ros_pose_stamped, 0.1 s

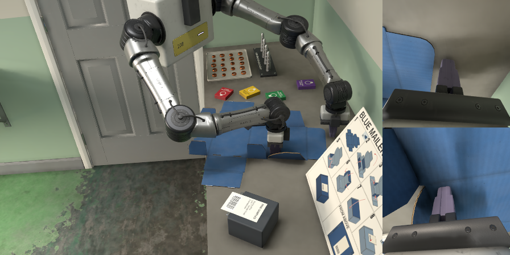R 547 -105 835, 0 0 -100, -49 87 0, 0. L 668 95 840, 0 0 -100, 87 49 0, 0. Base. Camera 1118 -1065 1776, -58 56 -59, 75 66 -11
right_pose: {position: {x: 0.5473, y: -0.1053, z: 0.8348}, orientation: {x: -0.252, y: 0.968, z: -0.002, w: 0.001}}
right_gripper: {position: 0.0000}
left_pose: {position: {x: 0.6676, y: 0.0952, z: 0.8398}, orientation: {x: -0.505, y: -0.863, z: 0.000, w: 0.002}}
left_gripper: {position: 0.0000}
base: {forward: 0.0000, left: 0.0000, turn_left: 0.000}

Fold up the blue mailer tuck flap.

right_pose: {position: {x: 0.5470, y: -0.1046, z: 0.8274}, orientation: {x: -0.252, y: 0.968, z: -0.002, w: 0.001}}
left_pose: {position: {x: 0.6645, y: 0.0951, z: 0.8393}, orientation: {x: -0.507, y: -0.862, z: -0.002, w: 0.000}}
base: {forward: 0.0001, left: 0.0001, turn_left: 0.000}
